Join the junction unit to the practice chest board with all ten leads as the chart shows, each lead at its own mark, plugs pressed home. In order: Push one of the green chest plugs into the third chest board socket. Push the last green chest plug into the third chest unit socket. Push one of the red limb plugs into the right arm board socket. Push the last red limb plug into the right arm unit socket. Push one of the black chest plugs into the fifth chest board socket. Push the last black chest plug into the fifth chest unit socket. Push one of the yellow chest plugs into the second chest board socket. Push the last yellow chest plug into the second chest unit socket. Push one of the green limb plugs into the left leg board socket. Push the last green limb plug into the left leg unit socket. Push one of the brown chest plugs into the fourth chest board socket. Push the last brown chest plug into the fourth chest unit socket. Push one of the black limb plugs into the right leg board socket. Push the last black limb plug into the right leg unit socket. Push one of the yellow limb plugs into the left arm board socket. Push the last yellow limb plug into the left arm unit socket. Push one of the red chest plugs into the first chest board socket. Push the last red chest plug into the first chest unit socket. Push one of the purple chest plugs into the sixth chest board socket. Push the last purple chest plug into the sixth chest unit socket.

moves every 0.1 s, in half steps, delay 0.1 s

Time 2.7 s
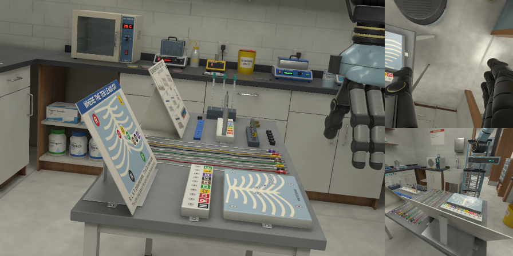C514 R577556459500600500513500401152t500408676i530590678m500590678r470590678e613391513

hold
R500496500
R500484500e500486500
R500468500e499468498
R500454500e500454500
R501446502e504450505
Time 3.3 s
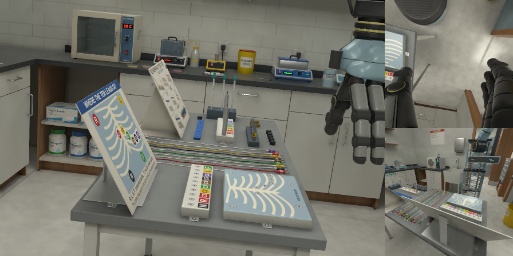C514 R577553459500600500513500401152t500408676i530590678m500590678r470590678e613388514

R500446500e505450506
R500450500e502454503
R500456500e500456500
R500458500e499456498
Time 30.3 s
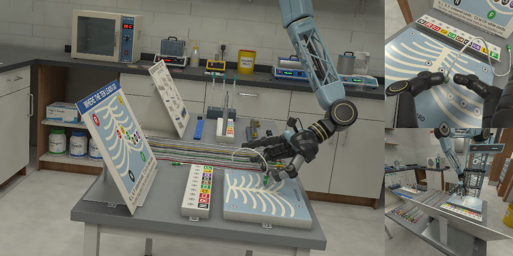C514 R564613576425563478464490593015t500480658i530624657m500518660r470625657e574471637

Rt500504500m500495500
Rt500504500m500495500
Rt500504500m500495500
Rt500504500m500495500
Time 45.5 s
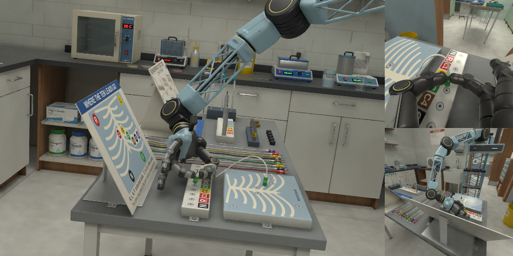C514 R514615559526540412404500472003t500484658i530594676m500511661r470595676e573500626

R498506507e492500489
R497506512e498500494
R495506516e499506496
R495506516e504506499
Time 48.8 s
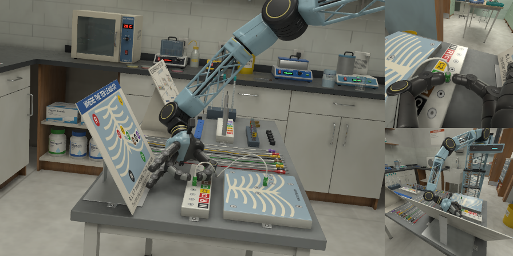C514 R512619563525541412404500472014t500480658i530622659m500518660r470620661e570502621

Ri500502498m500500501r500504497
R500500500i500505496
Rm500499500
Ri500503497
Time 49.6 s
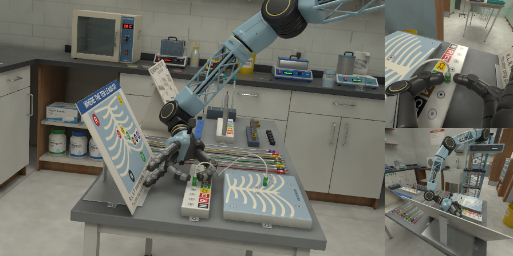C514 R512618563525544414404500472017t500479658i530625657m500519660r470625657e570501621

R504470495536500508500
R503474498530498508500
R502486499518500504500
hold
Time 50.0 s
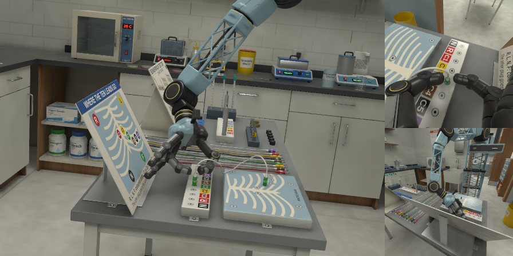C514 R513614563522562425404501473017t500479658i530625656m500519660r470625657e567479625

hold
hold
Rt500502500m500498500
Rt500505500m500495500
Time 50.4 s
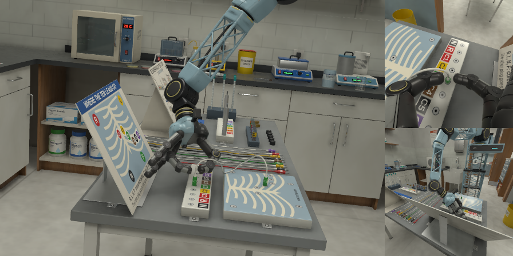C514 R513613563522563426404501473016t500479658i530625656m500519660r470625657e566476625

Rm500495500
Rt500505500m500495500
Rt500504500m500495500
Rt500504500m500495500
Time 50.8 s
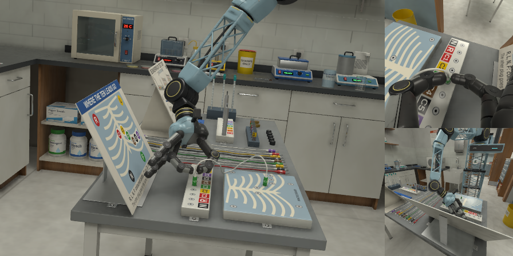C514 R513613563522563426404501473006t500484658i530625656m500513660r470625657e566476625

Rt500504500m500495500
Rt500504500m500494500
Rt500505499m500494499
R500504497t500505499m500497499
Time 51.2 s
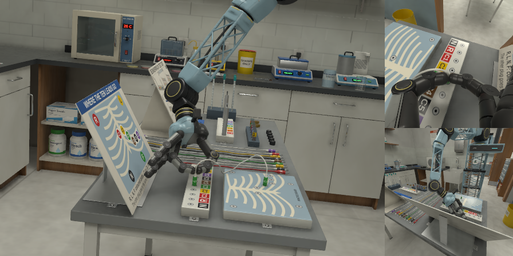C514 R513613563522563426404501473000t500487659i530625656m500509661r470625657e566476625

R500510497t500507495i500497503m500488493r500498502
R500514497t500513491i500493506m500478485r500495505
R500518497t500518487i500493506m500471478r500491507
R501520494i500492506r500491507
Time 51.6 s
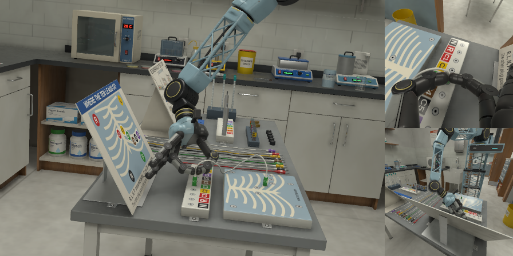C514 R513614563522563426404501473000t500487659i530621660m500509662r470622660e566476625

R501522494i500492506r500492506
R500522497i500492506r500492505
Ri500492505r500492505
R500522500i500492505r500492505
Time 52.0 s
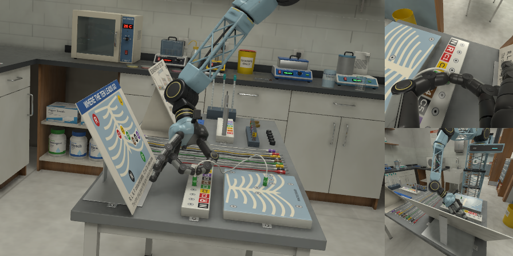C514 R513614563522563426404501473000t500487658i530612667m500509661r470610668e566477625

R501524502i500492505r500492505
Ri500492505r500492505
Ri500492504r500492504
hold
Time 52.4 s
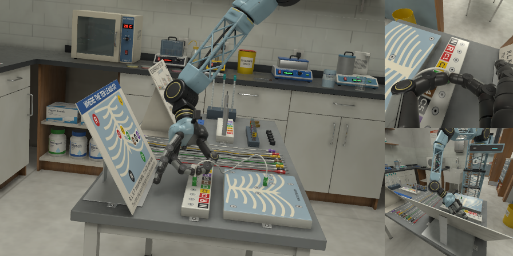C514 R513615563522563426404501473000t500487658i530602673m500509661r470601674e566477625

hold
R502518496i500496501r500497501
R502516496t500516489i500500499m500474481r500501500
R502510496t500505495i500512493m500489490r500513493
R502504496t500493499i500519489m500506497r500521488
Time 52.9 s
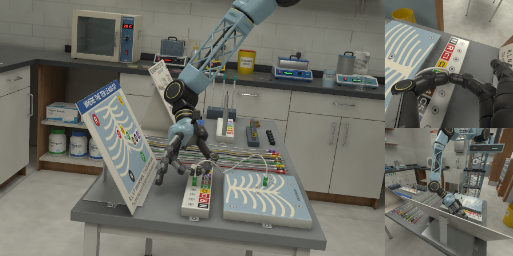C514 R513615563521563426404501473000t500487658i530596675m500509661r470597675e566478625

R502498496t500488501i500524485m500513499r500519488
R502482499t500487502i500518487m500516501r500514489
R500462503t500492501m500510502
R497444512i500505496
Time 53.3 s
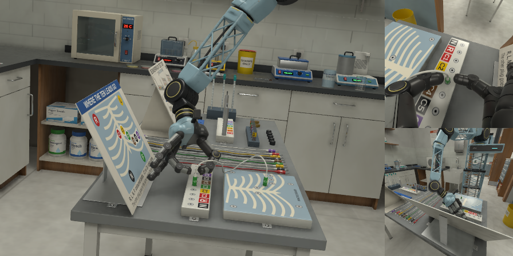C514 R513613563522563426404501473022t500477659i530622659m500522660r470617663e566476625

R492430526t500499499r500504497
R503430538503506500500
R522440543510520503500
R543450545516532505500r500505496
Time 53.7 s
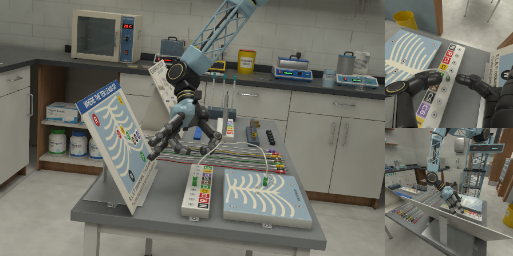C514 R513600568519565426403501476025t500475657i530625656m500523660r470619662e568464629

R556456546521540505500r500505496
R563468546525546504500
R570482545527552503500e564402547
R577488548528554502500r500502498e567414545
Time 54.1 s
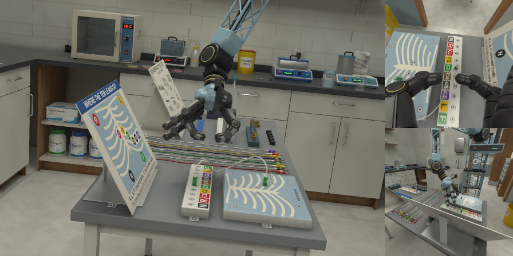C514 R523593578496576435400499505025t500475657i530625657m500523660r470623659e579442642

R582492554530556498500e570432545
R586498561532558494500
R593502566535562490500
R600506573534568485500
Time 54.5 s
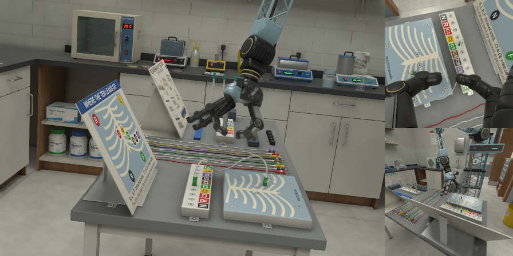C514 R540592590476588459410496544025t500475657i530625657m500523660r470623659e594428651

R607510578533572481500
R609514581532574476500r500503497
R607518583530572473500
R605526582524568472500e495498496
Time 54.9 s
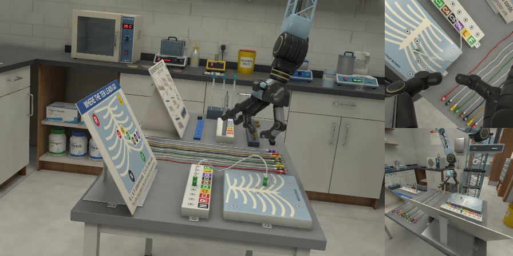C514 R562593606477597492442492581025t500475657i530625657m500523660r470623659e606424659

R593542576520560473500e487518499
R577566565513548478500e486550508
R554582547509532481500e484570512
R535580531506520488500e487574512
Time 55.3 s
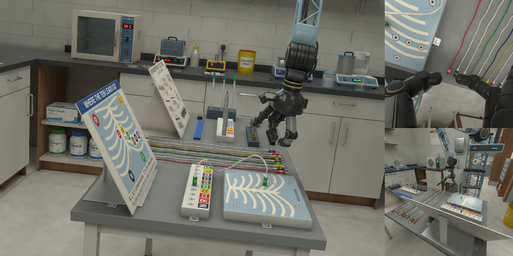C514 R581603621493599510475489596025t500475657i530625657m500523660r470622659e607428661

R519564519502510493500e488562507
R510544510502504496500e495546506
R505524504502502499500e498526504
R501510502
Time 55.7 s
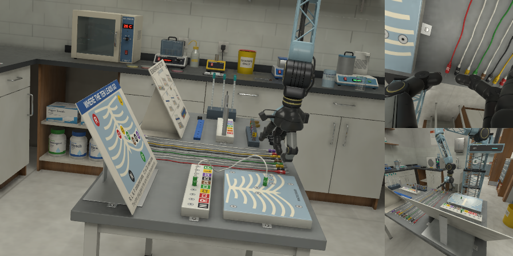C514 R585614624499599512481488597025t500475657i530625657m500523660r470622659e605440663

hold
hold
hold
R500510500
R500522500
